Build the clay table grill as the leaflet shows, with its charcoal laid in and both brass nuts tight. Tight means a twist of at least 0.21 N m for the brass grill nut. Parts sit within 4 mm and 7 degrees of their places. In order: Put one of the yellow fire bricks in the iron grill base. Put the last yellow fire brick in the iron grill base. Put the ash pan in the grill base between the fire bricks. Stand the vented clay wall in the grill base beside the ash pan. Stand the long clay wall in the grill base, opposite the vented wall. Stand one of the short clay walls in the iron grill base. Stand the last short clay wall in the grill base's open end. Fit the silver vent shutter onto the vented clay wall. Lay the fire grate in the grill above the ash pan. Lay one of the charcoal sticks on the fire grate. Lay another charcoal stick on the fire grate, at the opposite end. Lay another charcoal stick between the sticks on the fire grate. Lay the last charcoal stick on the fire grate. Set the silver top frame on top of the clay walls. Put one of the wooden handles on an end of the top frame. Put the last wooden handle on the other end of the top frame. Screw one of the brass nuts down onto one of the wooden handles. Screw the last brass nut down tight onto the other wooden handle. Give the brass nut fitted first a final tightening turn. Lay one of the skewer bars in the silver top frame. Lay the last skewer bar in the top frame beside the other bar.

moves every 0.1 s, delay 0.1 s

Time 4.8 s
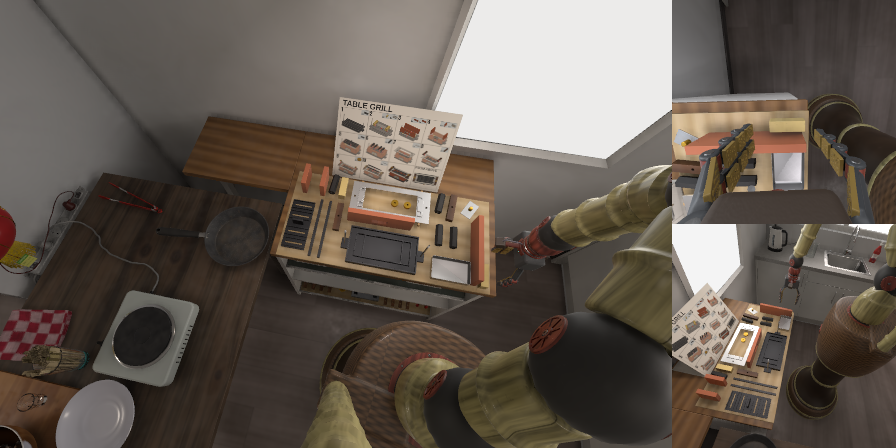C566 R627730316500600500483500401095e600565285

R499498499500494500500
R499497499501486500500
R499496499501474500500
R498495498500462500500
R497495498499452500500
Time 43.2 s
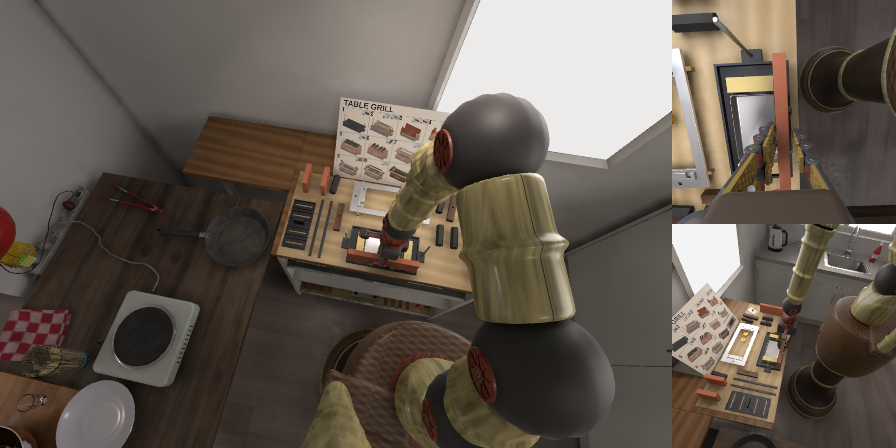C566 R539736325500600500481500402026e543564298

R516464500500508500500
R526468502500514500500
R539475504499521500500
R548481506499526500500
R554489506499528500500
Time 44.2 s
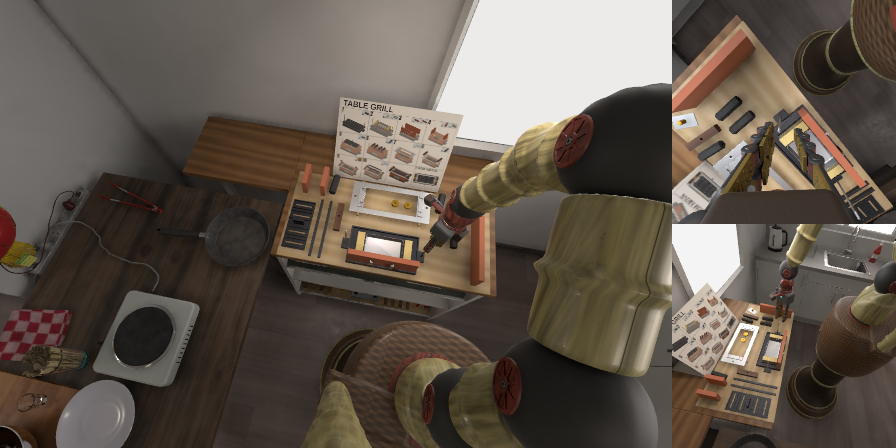C566 R579719331499600500418499442032e570555289

R555508505499530499500
R555509505500530499500
R553511505500528499500
R551511505500527499500
R544511504500524499500
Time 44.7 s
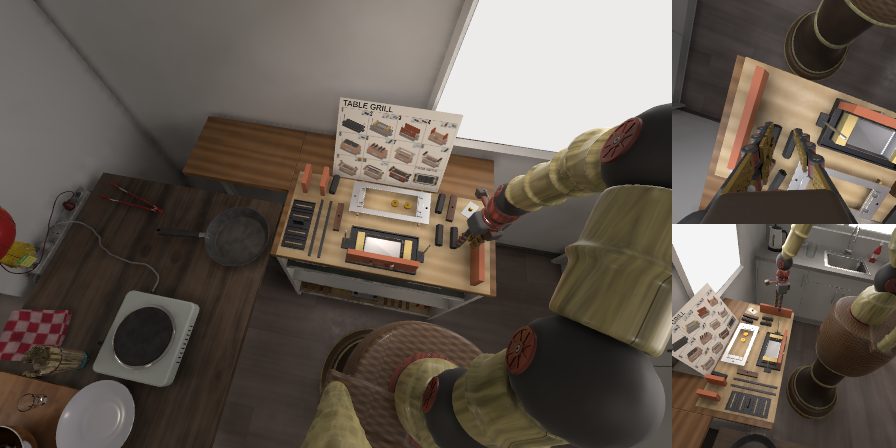C566 R608724335498600499400498495032e586563292

R537511503500520499500
R526510502500515499500
R517508501500510499500
R508506500500505498500
R502505499
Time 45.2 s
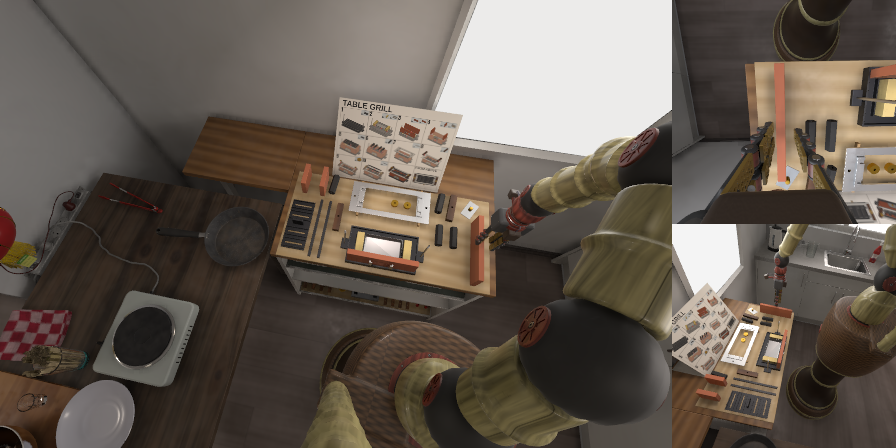C566 R620730336499600499402499519032e593569294

hold
R500500500501500500500
hold
R500499499
hold
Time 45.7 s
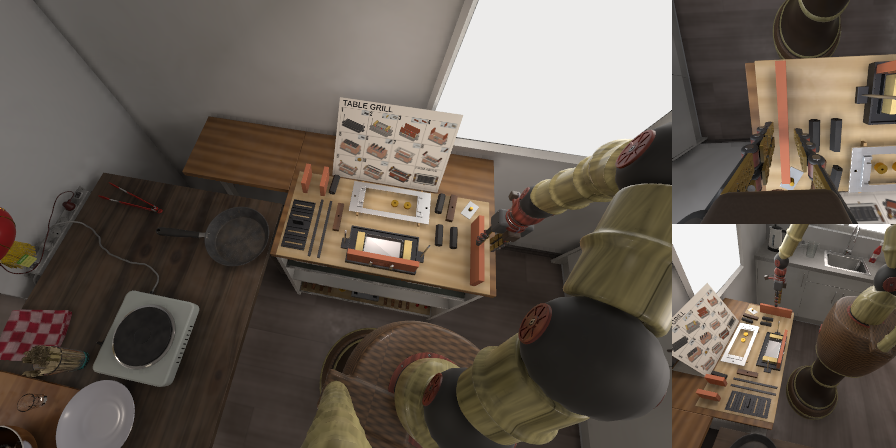C566 R621731336499600499402499519032e594569294

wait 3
R499498499
hold
hold
R499499500
hold
R499500499
R500505498
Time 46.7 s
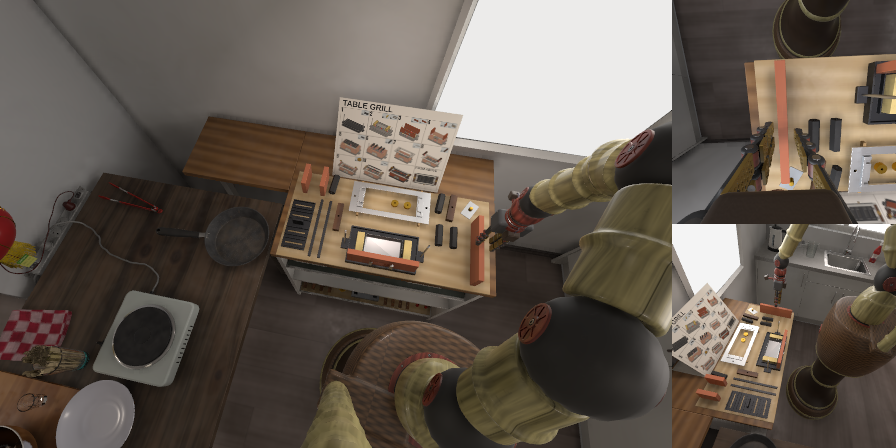C566 R620731336499600499402499519032e594570295

R500513497
R500521498
R500524498
R500519499
R499511498500500500468
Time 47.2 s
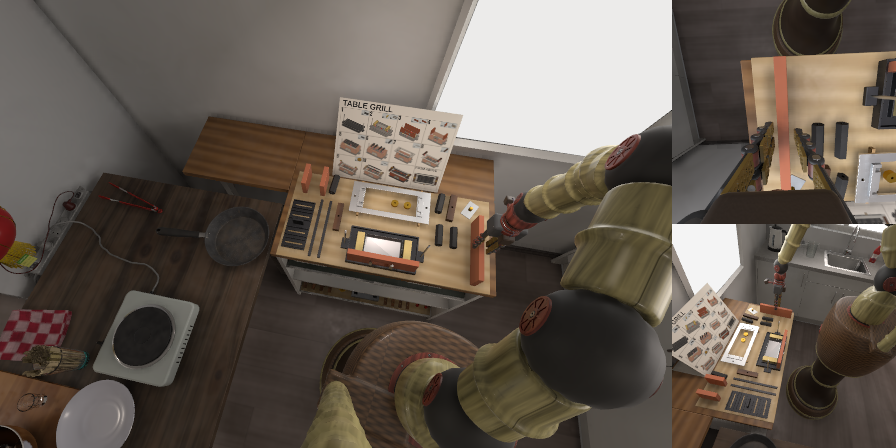C566 R621741336499600499402499519032e597577298

R499504498
hold
hold
hold
hold
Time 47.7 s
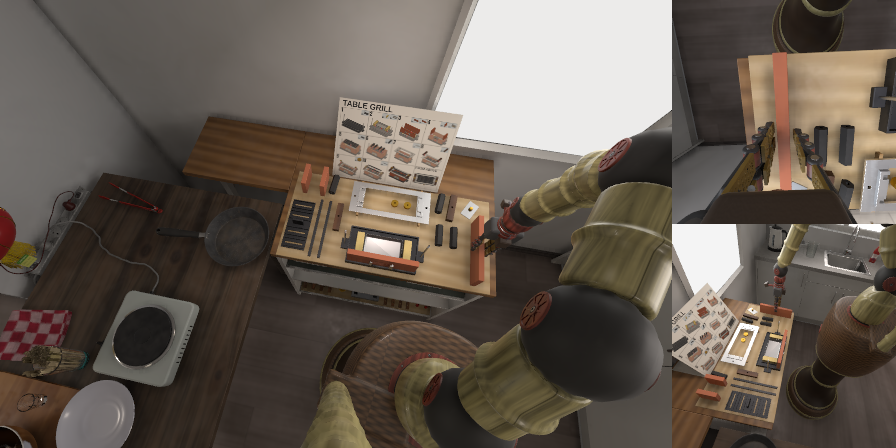C566 R621742336499600499402499519022e597578299

hold
hold
R499498500
R498493500500499500500
R496485500500498500500
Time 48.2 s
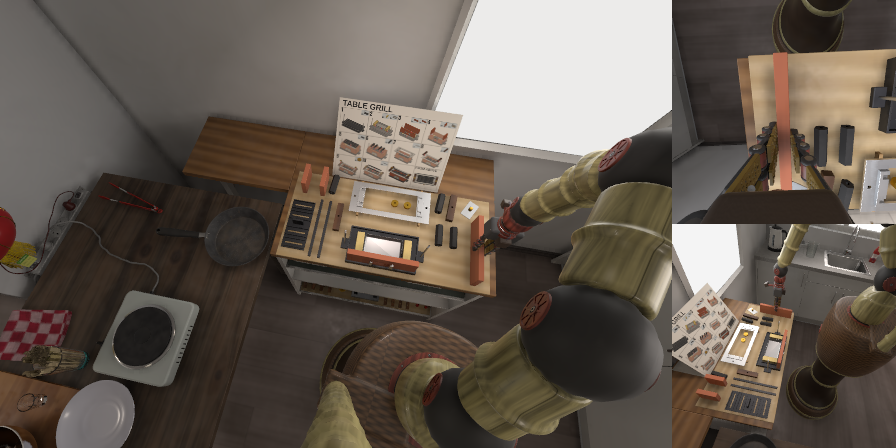C566 R620742336499600499402499519018e597578299

R488476501500494500500
R479472503500488500500
R468473506500482500500
R461477508500478500500
R457482508500476500500
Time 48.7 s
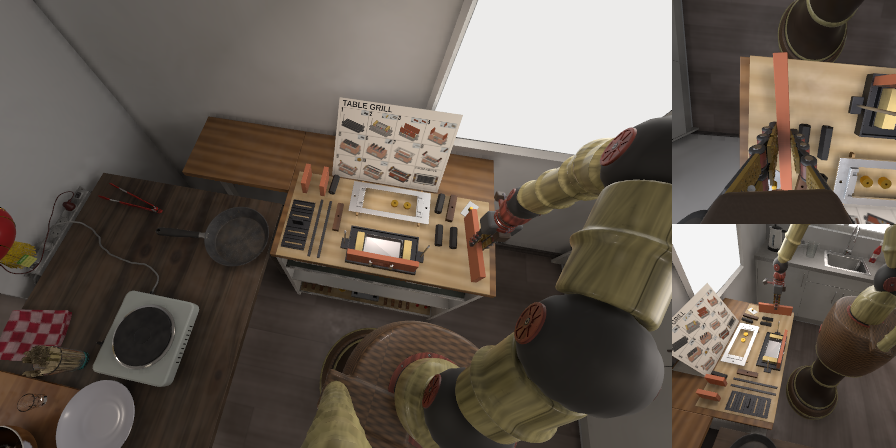C566 R608730338500600499400500494018e586568297

R456486509500475500500
R456489508500475501500
R456491509500475501500
R456493508500474501500
R456495508500474501500
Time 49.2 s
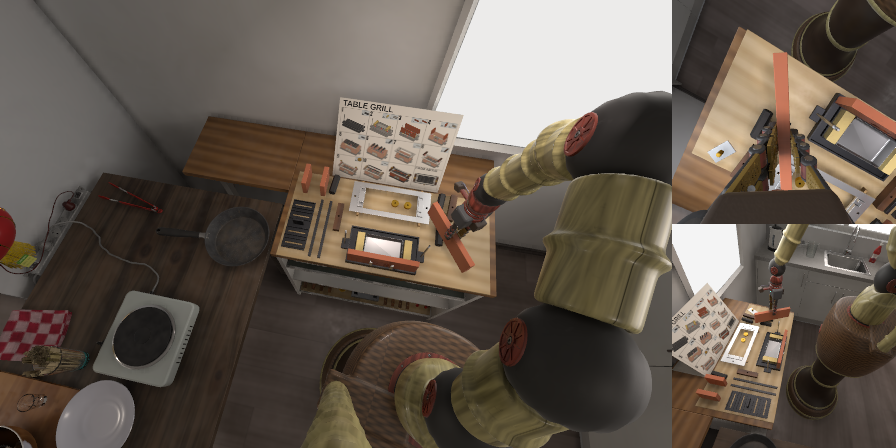C566 R588726342501600499411500455018e572563298

R456496508500475501500
R456498508500475501500
R457499508500474501500
R457500508500474501500
R457502508501475501500
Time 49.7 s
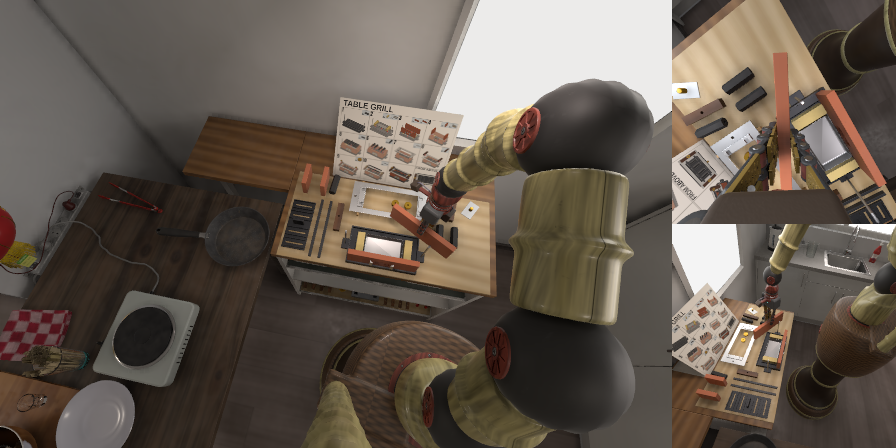C566 R566725347501600498441499420018e558563300

R458503508501476501500
R463505507500479501500
R469505506500482501500
R478507504500486501500
R485508502501490501500
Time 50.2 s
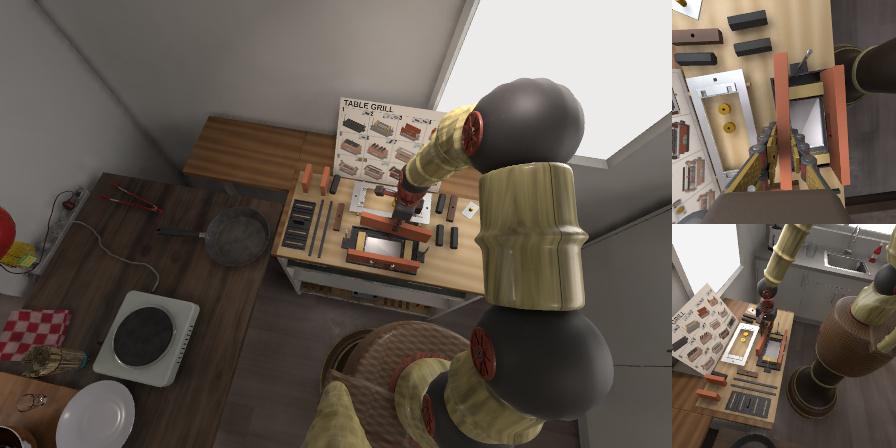C566 R547728351501600499475499403018e548566304

R493510501
R498511500
R501508499
R501504499500500500500
R500501498
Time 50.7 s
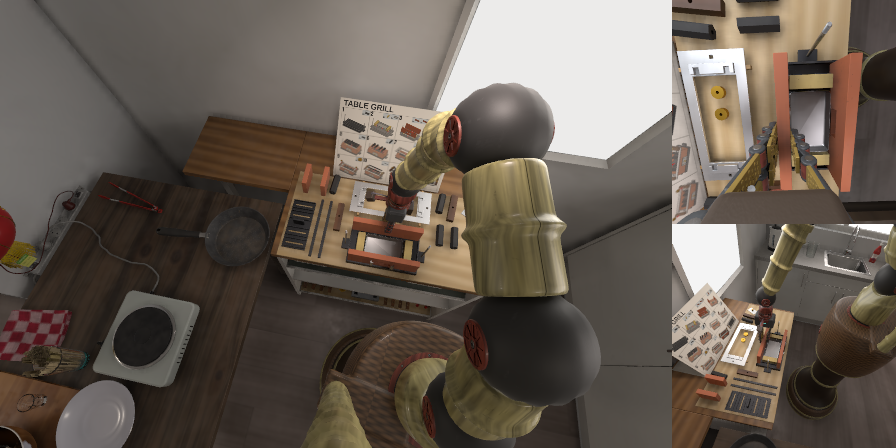C566 R544734351500600499481499402018e547570307

R500500498
hold
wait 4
R501497498
hold
hold
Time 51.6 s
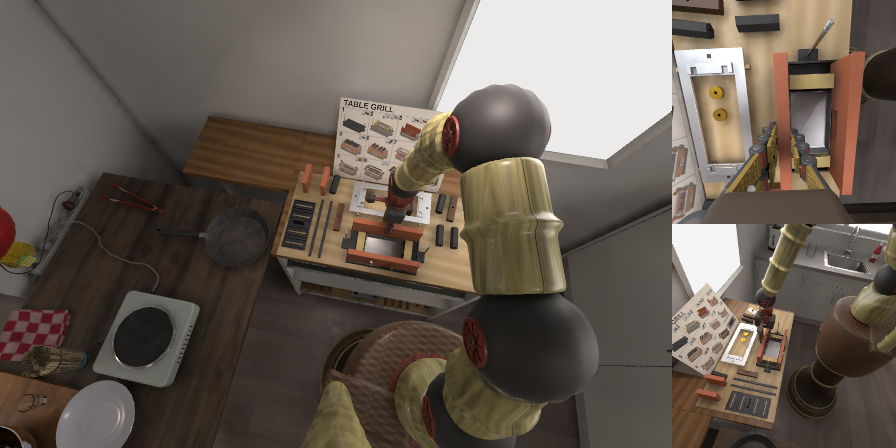C566 R544735351500600499481499402018e547571307

R501498499
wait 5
R501498499
R502499499499500500500
R502501499
R501502499
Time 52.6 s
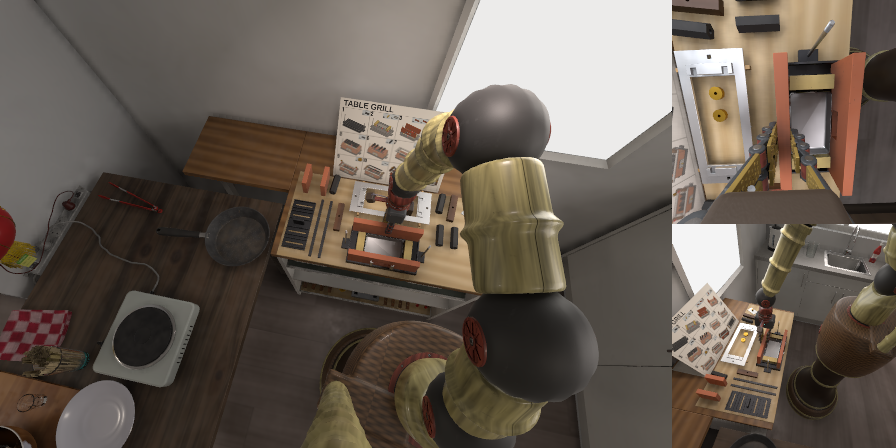C566 R545736352501600498481498402018e547572308

R501503498
R501503498
R501504498
R500504499
R500503499
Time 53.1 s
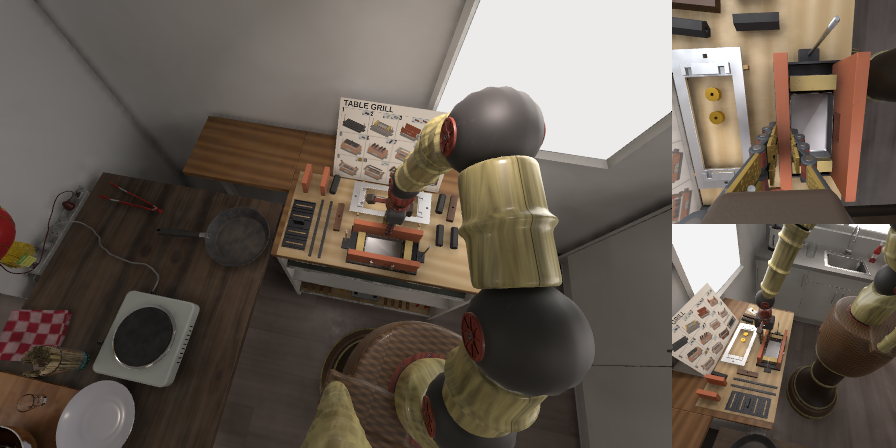C566 R545739351501600498481498402018e547574310

R500501499
R501499499
hold
R501498499
hold
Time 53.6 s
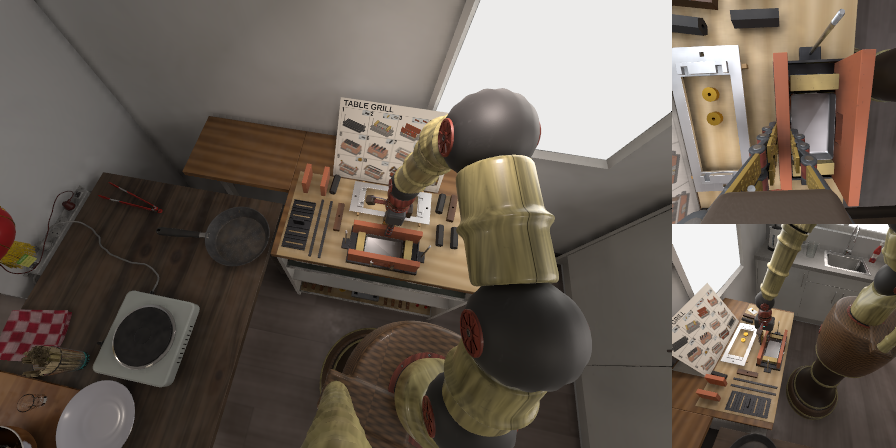C566 R545740352500600498481498402018e547575310

R500499499500500500510
R500499499500500500508
hold
hold
hold
hold
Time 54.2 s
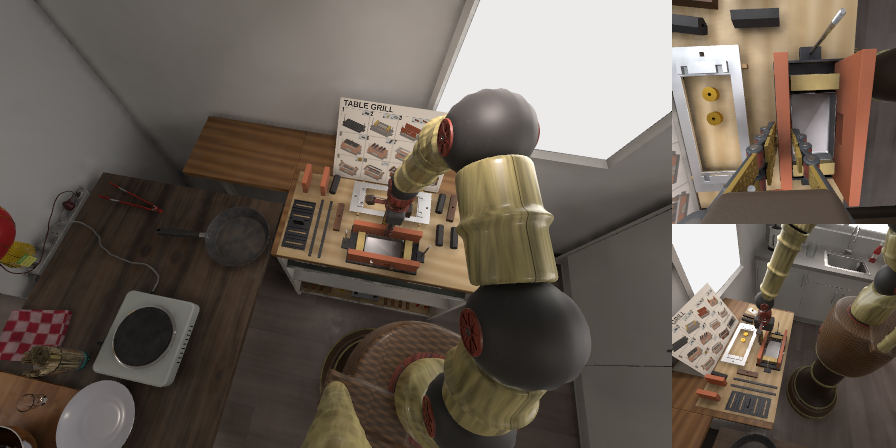C566 R545740352500600498481498402026e547575310

R501497498
R501491498
R501485499
R500478499
R500477499500499500506
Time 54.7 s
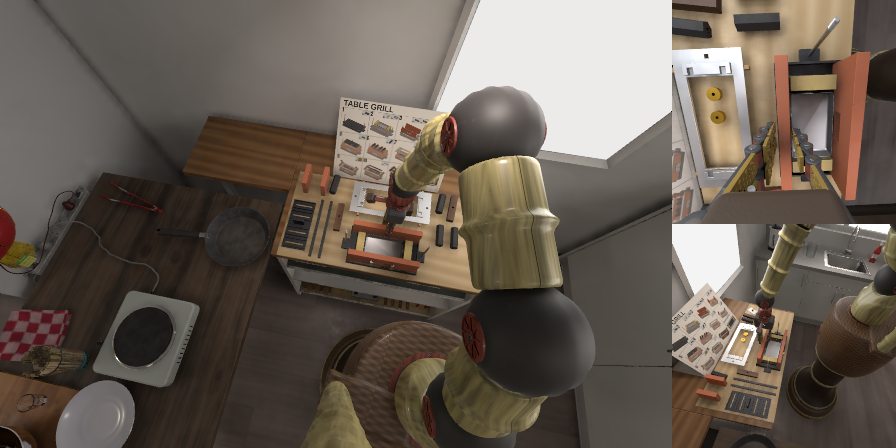C566 R545735351500600498481498402026e547571308

R496481502500497500500
R491487507500493500500
R482491516500485500500
R474493523500478500500
R467495528500473500500
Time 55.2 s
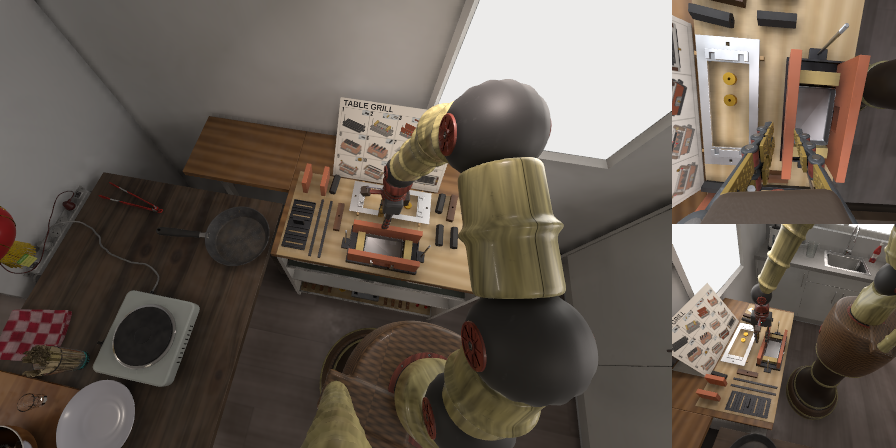C566 R537729358501600498501498400032e543569307

R463495531500470501500
R462495532501469501500
R462495533501469501500
R462496532501469501500
R462497533501469501500
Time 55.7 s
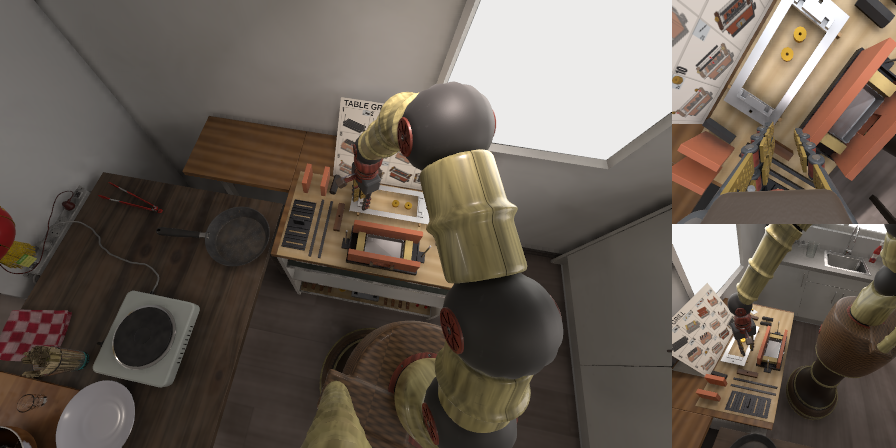C566 R516727377501600499558498419032e532575312

R462498532501469501500
R462498532501469501500
R463499532501470501500
R464500530501471501500
R469501526501474501500
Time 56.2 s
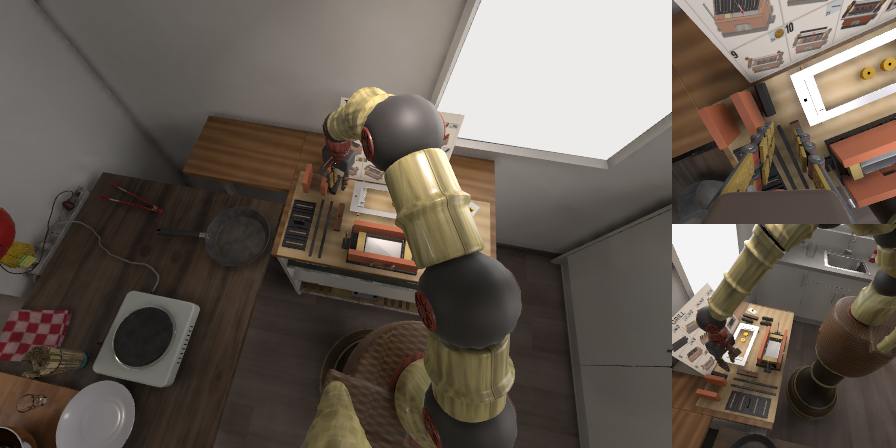C566 R498728392501600499590499457032e522586319

R475501521501479501500
R482501515501485501500
R488502509501490501500
R495502504501495501500
R499503500
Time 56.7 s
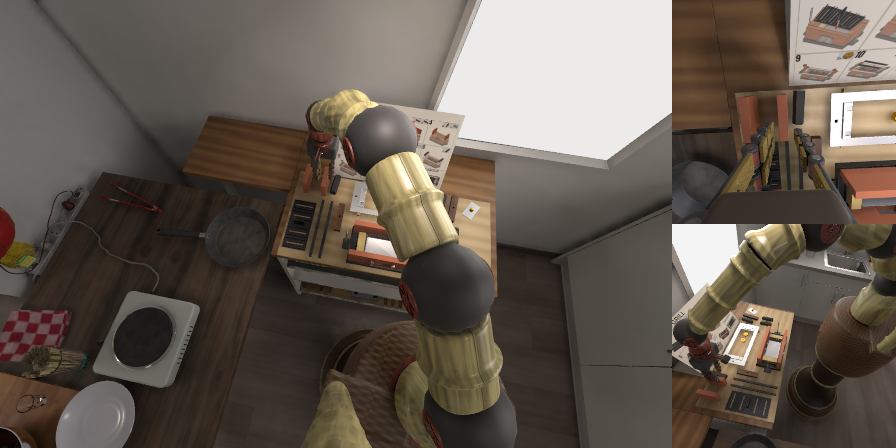C566 R489730399500600499598500481032e518594322

R501501499
hold
R501499498
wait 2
R501498499
R501499499
R501505499
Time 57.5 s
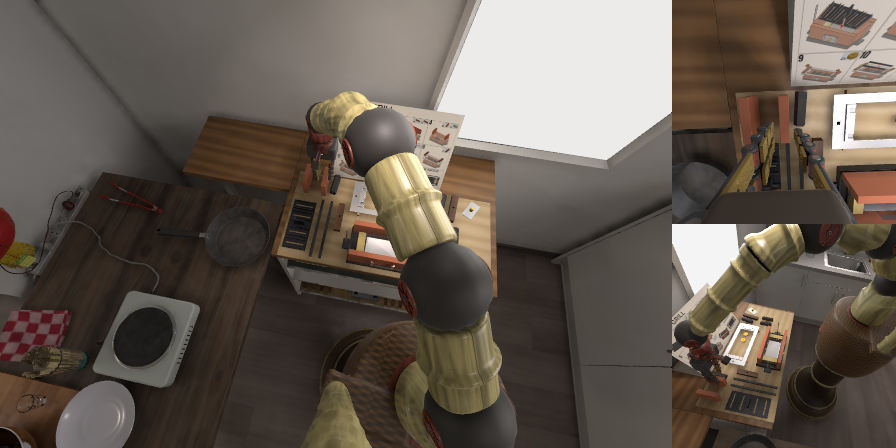C566 R489731400500600499598500481032e518595323

R501512499500500499500
R501519499
R501521499
R501518498
R501510498501500500468
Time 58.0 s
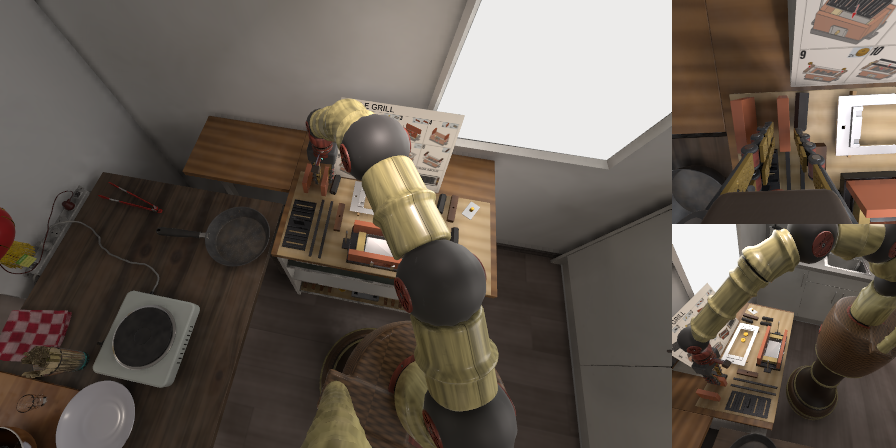C566 R489740400501600499598499481032e517602325

R501503498
hold
hold
hold
R500498499
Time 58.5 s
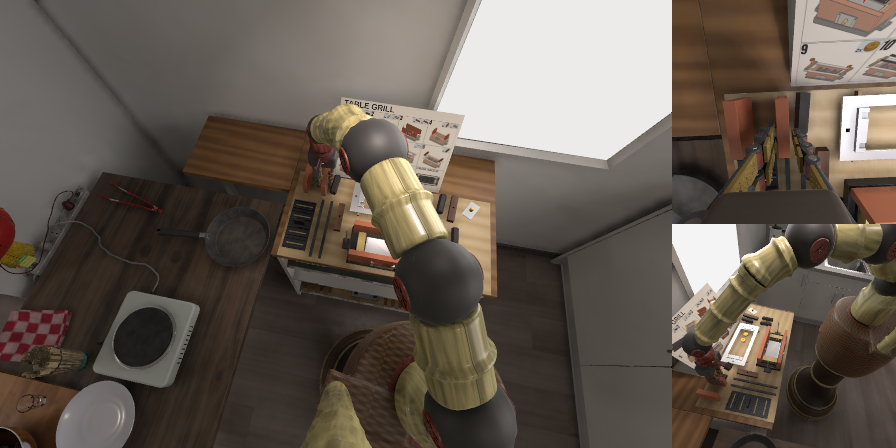C566 R490742400501600500598499481018e517603325

hold
hold
R500497499
R501491499
R502482497
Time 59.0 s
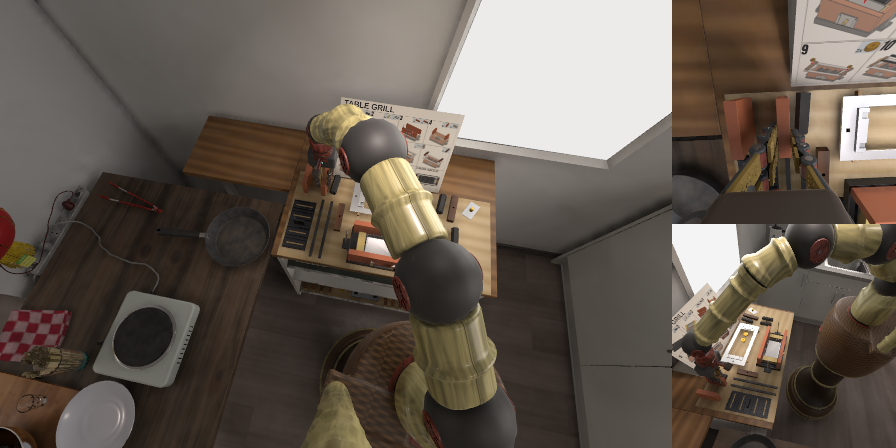C566 R490740400501600500598499481017e517602324

R507469493
R514460486
R524456478
R533459469
R540467462499500500500
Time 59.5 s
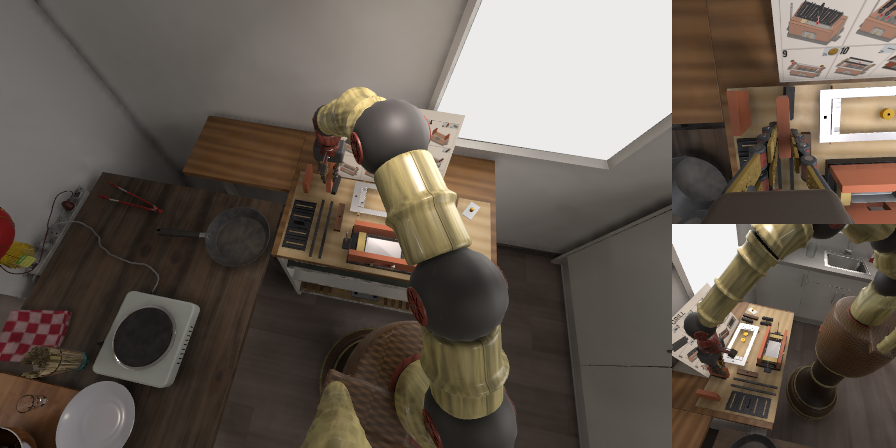C566 R499724391500600501598500481017e524582317

R544473459
R547481457
R548485457
R548489455
R548491455
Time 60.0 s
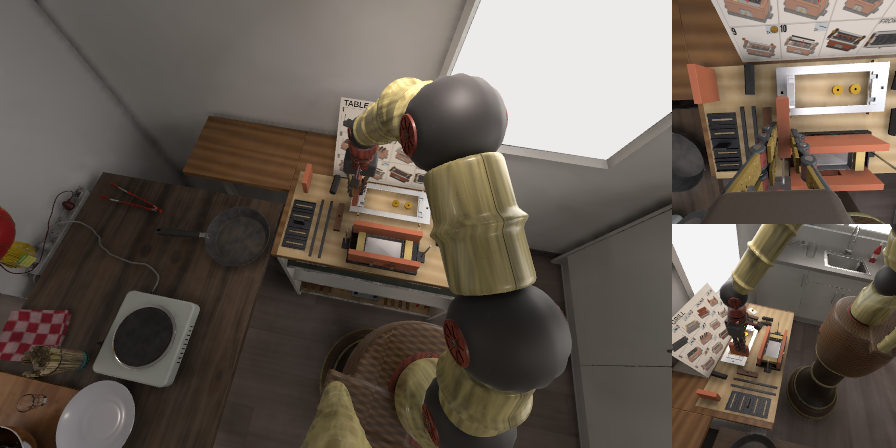C566 R522714371500600500598500481017e536564304

R548494455
R549497455
R549499454
R549500455
R548502455
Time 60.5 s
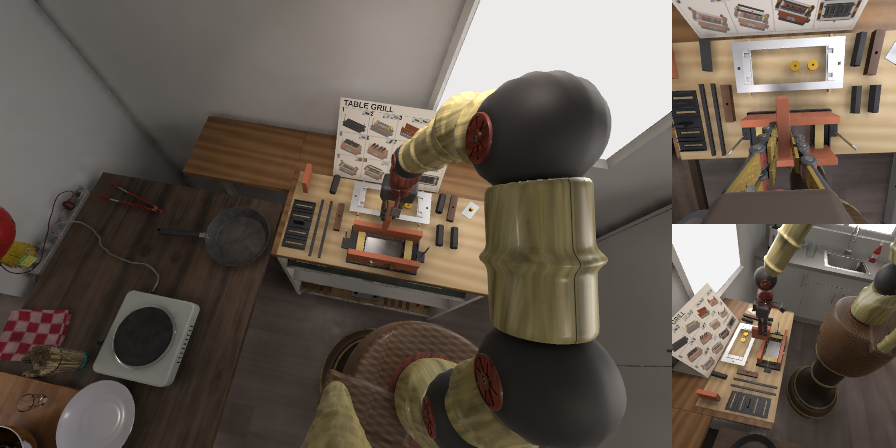C566 R549714346499600500598501481017e549555293

R546504457
R540505462
R533505469
R525506477
R517505484
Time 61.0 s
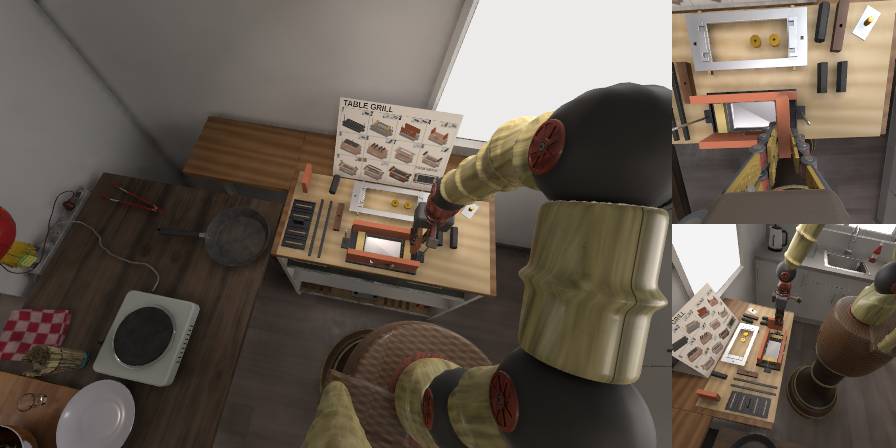C566 R565717332499600500598501481017e559553287

R509505491
R503504496
R501502499
R501500499
hold
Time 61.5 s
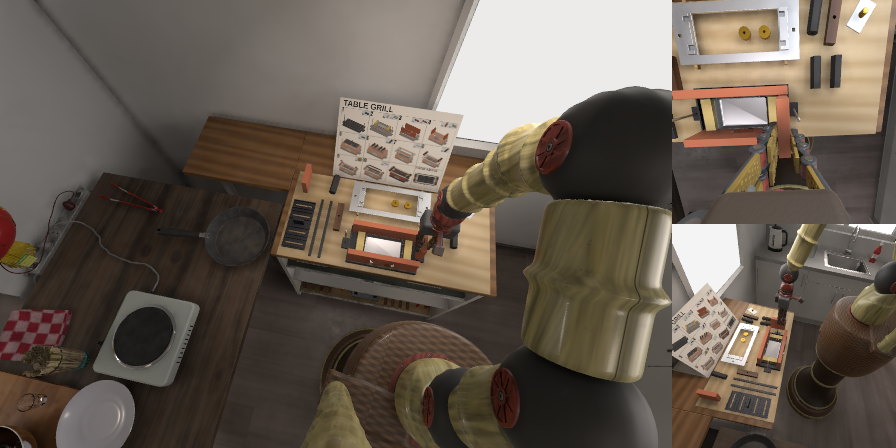C566 R567719330500600499598500481017e561554288

hold
hold
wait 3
R500499499
R500499499500499499500
R501501499
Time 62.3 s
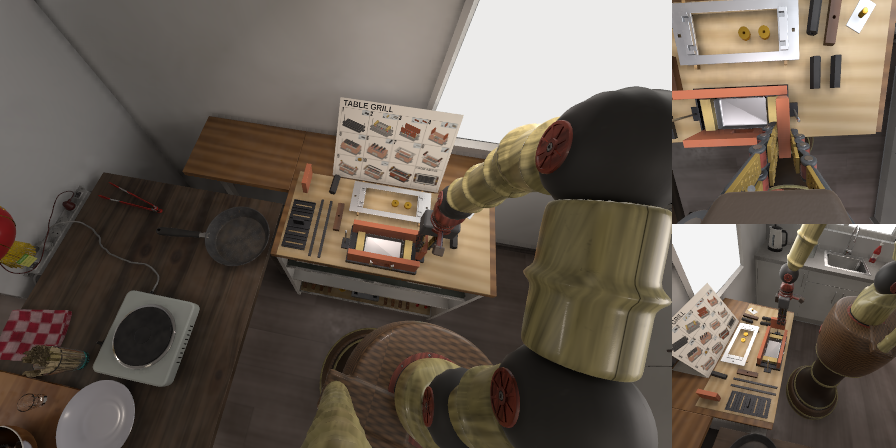C566 R567719330500600499598500481017e560554288

R501502499
R501503498
R501504498
R500504498
R500504499
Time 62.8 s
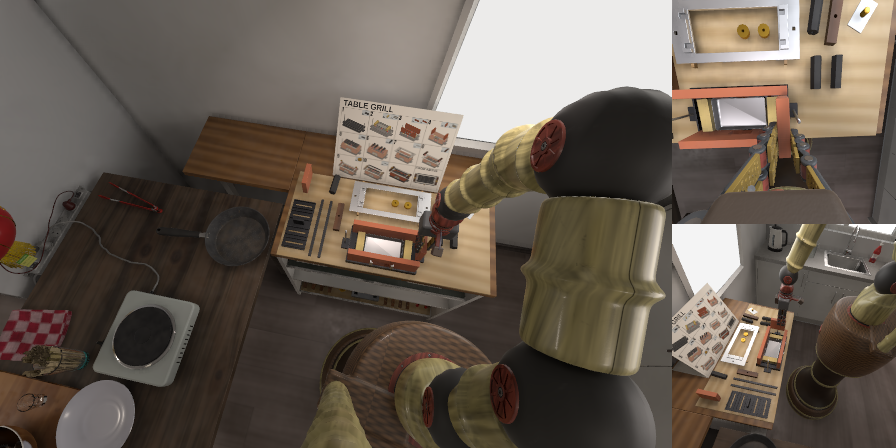C566 R567722330501600499598499482017e561556290

hold
hold
R501498498
hold
hold
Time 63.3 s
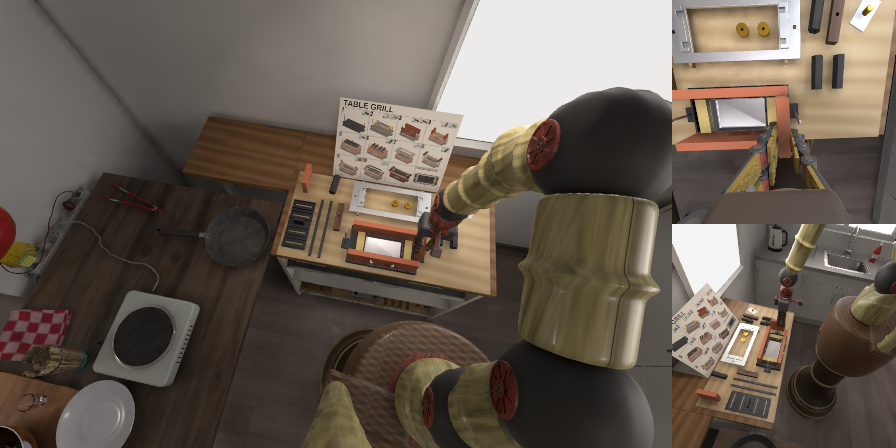C566 R567723330501600499598499482017e561557291

hold
R500507499
R500516499
R501523498
R501524499
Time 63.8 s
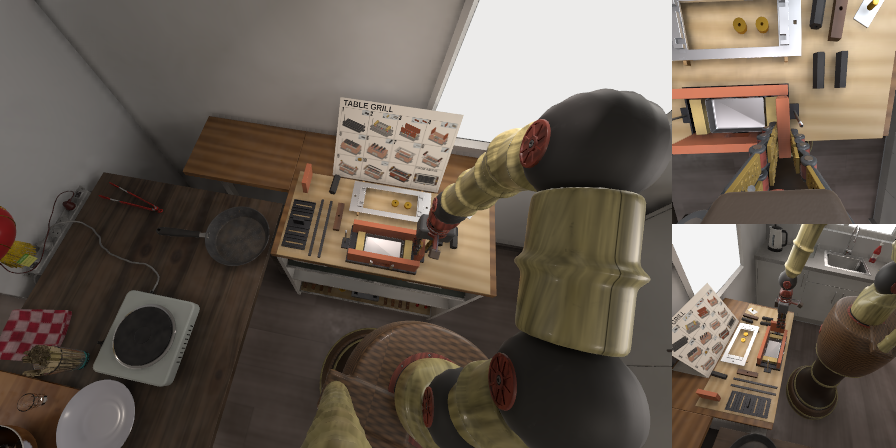C566 R567729330501600499598499482017e562562295

R501521498500501500500
R501515498
R500510498
R500507499
R501506499
